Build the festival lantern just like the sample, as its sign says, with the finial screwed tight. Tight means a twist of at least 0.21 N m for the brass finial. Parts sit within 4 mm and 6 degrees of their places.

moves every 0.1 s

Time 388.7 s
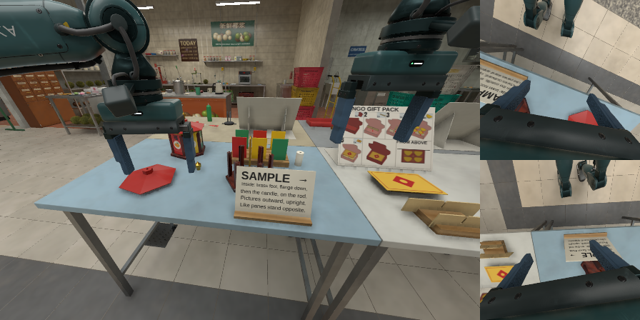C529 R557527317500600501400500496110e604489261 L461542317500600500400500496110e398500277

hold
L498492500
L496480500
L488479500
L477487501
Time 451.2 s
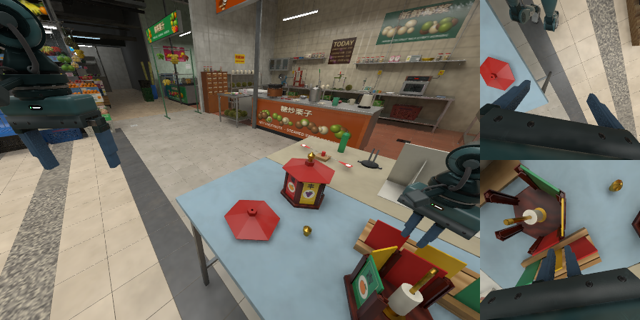C529 R603589310499600500460500592019e632529241 L422541319500600500400500496110e379511263

R556502494500550499503
R554502484500550498500
R550503476500547499504
R547503468500544499500
R543503464500541499500
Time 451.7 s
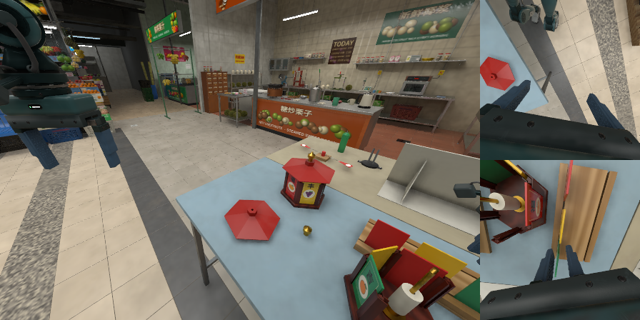C529 R634590298500600500554500584023e627513228 L422540319500600500400500496110e379511263

R533503467500533499500
R522503475500522500500
R512502486500511500500
hold
hold
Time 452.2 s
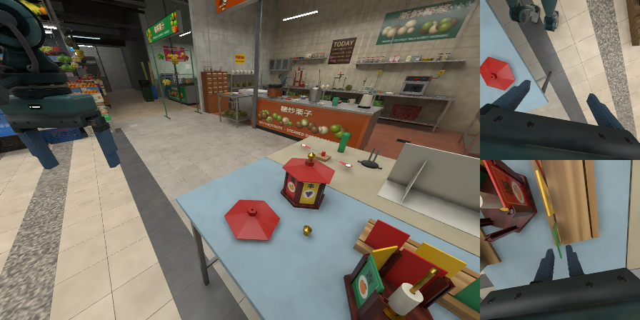C529 R642591289500600500576500565023e623508221 L422540319500600500400500496110e379511263

R499500500499500500500
hold
hold
R497512500500499499495
R495524500500499499492
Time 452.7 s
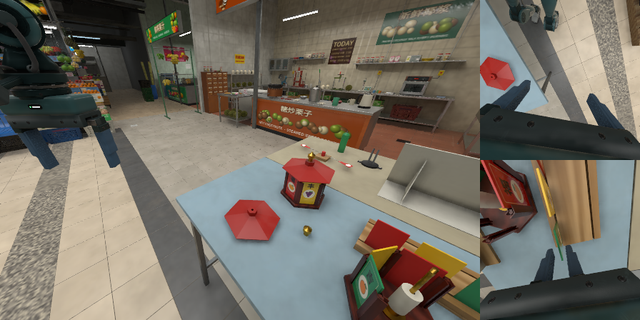C529 R641595289500600500576500565018e623508222 L422540319500600500400500496110e379511263

R497527500
R499522500
R500513500
hold
hold
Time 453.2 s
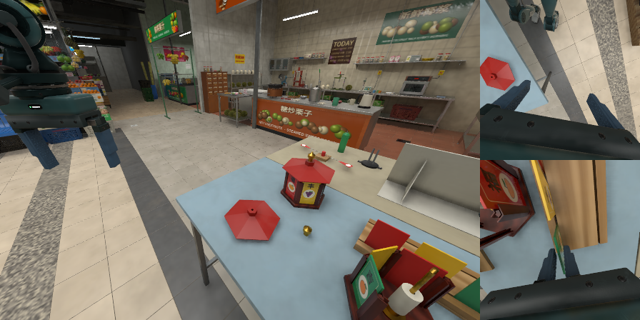C529 R641603289500600500576500565015e625511225 L422540319500600500400500496110e379511263

R500500500501500500485
hold
hold
hold
hold
hold
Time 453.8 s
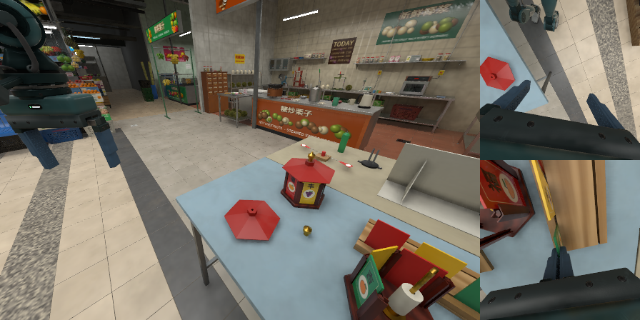C529 R641603289500600500576499565003e625511224 L422540319500600500400500496110e379511263

R500486500
R500470500
R499455500
R498446500500501500500
R496442500500503500500
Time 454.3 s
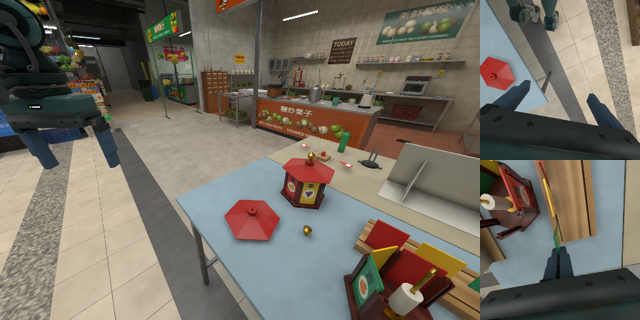C529 R640582289501600501577499564003e621505220 L422540319500600500400500496110e379511263

R492446499499507501500
R482457498499517501500
R471470497499528500500e485481492
R460481496500538500500e483482491
R454488495500544500500e478478492
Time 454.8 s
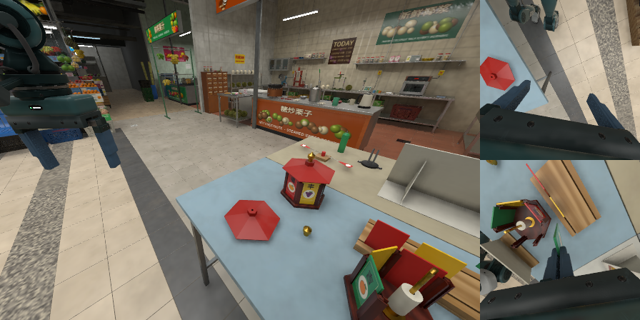C529 R625563287501600500598499520003e613495215 L422541319500600500400500496110e379511263

R455496495500544501500e483485494
R460503496500539501500e496498493
R472511496500528501500e506508496
R484518497500517500500e511512499
R493515499500508500500e509509501
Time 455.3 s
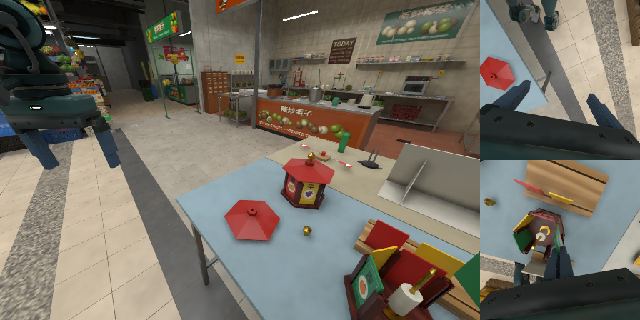C529 R609568285500600500595500467003e611494213 L422541319500600500400500496110e379511263

Re504504501
hold
hold
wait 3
R500506497500501501500e505508497
R501513495e510515495
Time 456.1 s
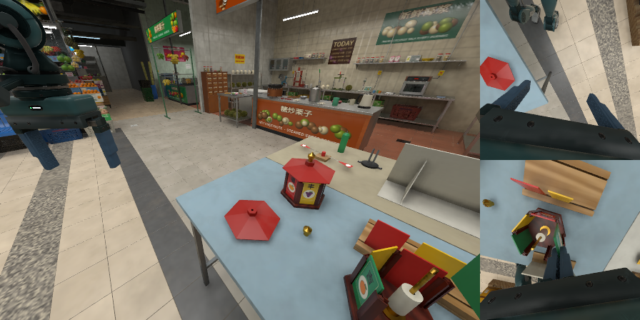C529 R610570285499600500594501466003e613496212 L422541319500600500400500496110e379511263

R501514496e508512497
R501512498
R500519500
R500529500
R501539500
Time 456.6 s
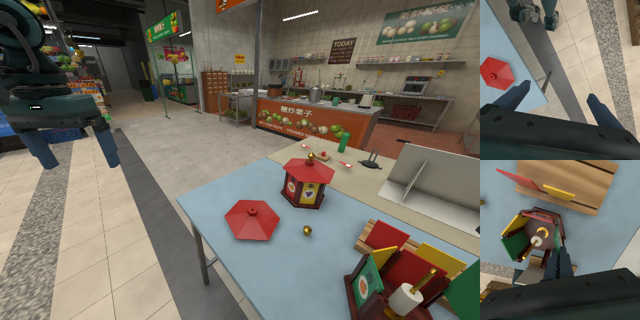C529 R610582284499600500594501466003e616500213 L422540319500600500400500496110e379511263

R500544500
R500541500
R501534500
R501524500
R501514500
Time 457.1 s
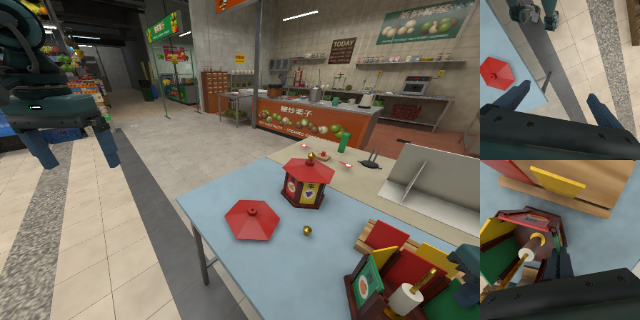C529 R610601284499600500594501466003e621505221 L422540319500600500400500496110e379511263

R500506500
R500503500
hold
R501503500
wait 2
R501503500499500500513
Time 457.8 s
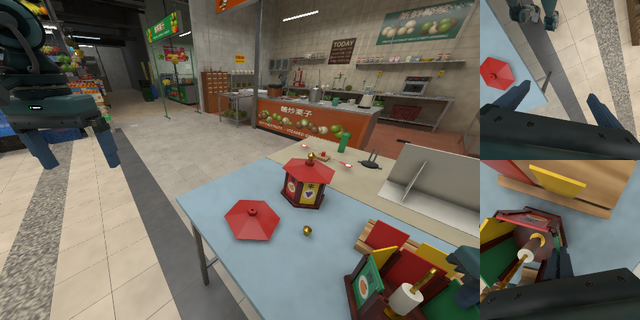C529 R610601284499600500594501466003e622505222 L422541319500600500400500496110e379511263

hold
hold
hold
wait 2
R500500500
hold
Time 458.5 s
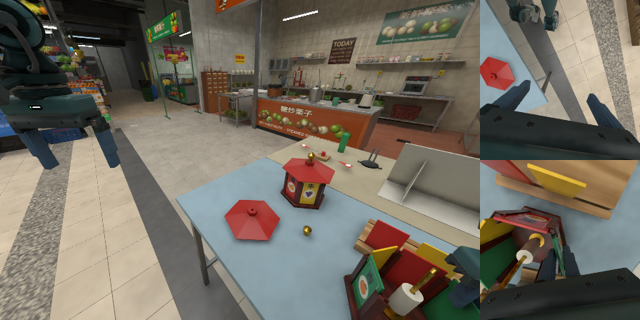C529 R610601284499600500594501466016e622505222 L422540319500600500400500496110e379511263

hold
R501485502
R503469506
R510460516
R518457526
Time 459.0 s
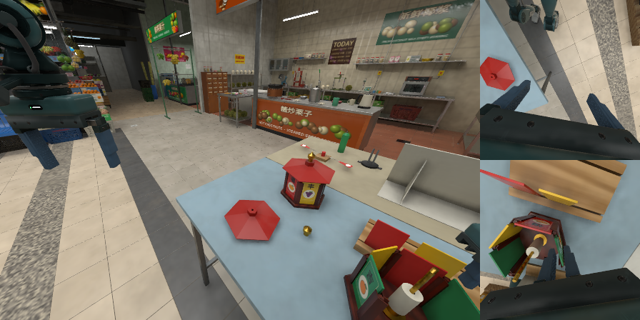C529 R613588289500600500594500466016e620504220 L422540319500600500400500496110e379511263

R519458532
R515460531
R503461521
R490462509
R475462494
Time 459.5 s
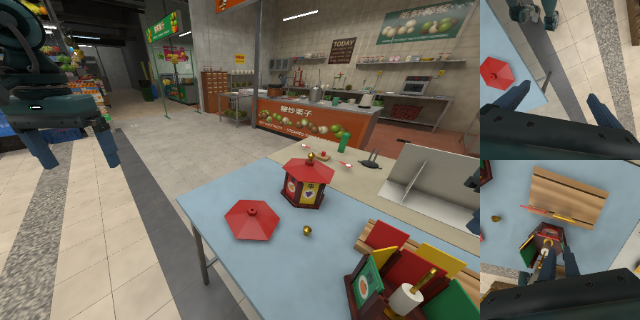C529 R615566299500600499594500466016e621503225 L422540319500600500400500496110e379511263

R466465483
R468474481
R476483484500500500500
R487492492
R495498497
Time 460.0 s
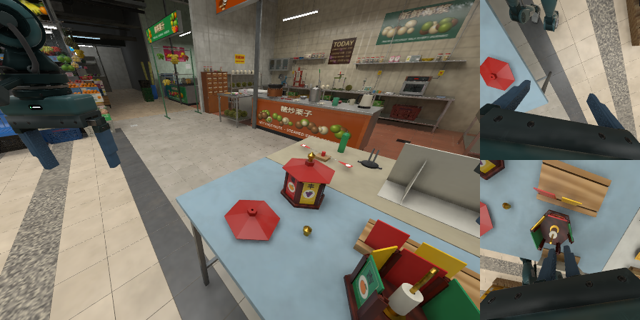C529 R602555292500600500594500466016e616497218 L422540319500600500400500496110e379511263

hold
hold
hold
B501499495
B502498485
B503497474
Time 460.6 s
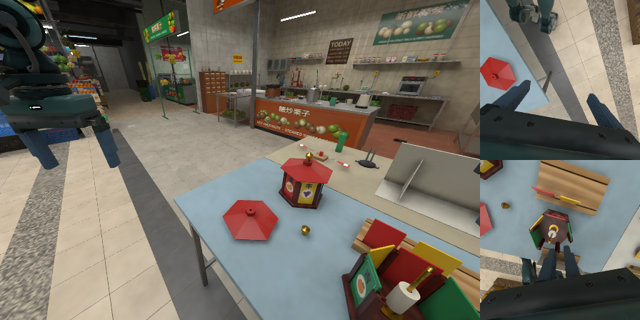C529 R602555292500600500594500466016e616497218 L422541319500600500400500496110e379511263

B503497465
B504496456
B505494448
B507493440
B507492434
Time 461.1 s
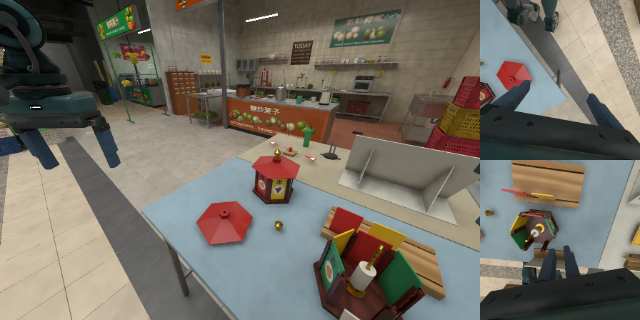C529 R602555292500600500594500466016e616498218 L422540319500600500400500496110e379511263

B507492429
B507491425
B508491421
B508491420
B508491420
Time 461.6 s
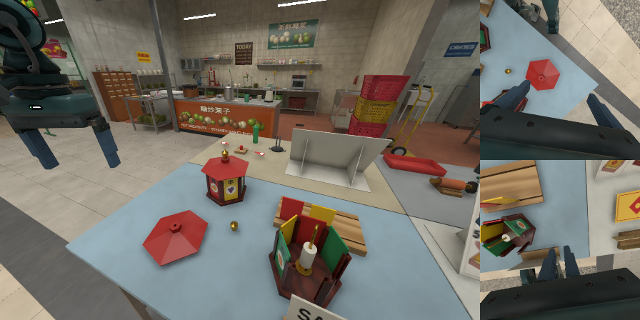C529 R602555292500600500594500466016e616498218 L422541319500600500400500496110e379511263

B508491423
B508492427
B507493431
R500500500 B506493437
B506493443
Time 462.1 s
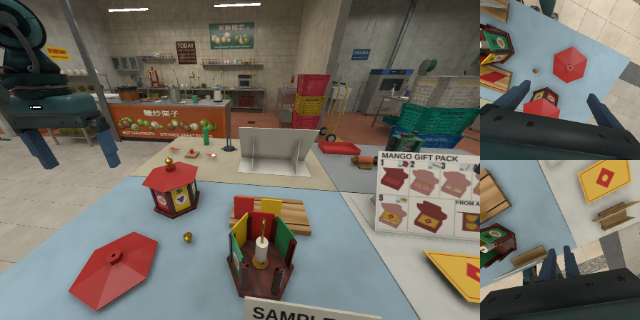C529 R602555292500600500594500466016e616498218 L422541319500600500400500496110e379511263

B505494450
B504496459
B503497469
B503498479
B501499490
